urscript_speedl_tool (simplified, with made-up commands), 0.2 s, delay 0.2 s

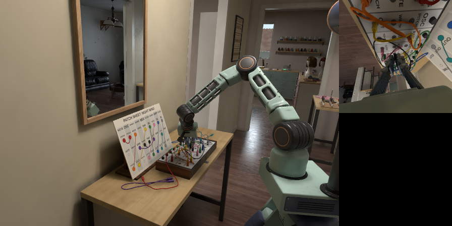R 134 535 1241, 17 80 57, -96 2 27, 11. Base. Camera 1450, 1 28 96, 100 -3 0

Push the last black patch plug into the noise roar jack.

speedl(in_tool([0.002, 0.001, 0.005, 0.00, 0.00, 0.00]), a=5)
rq_move(255)
set_base([0.000, 0.000, 0.00])
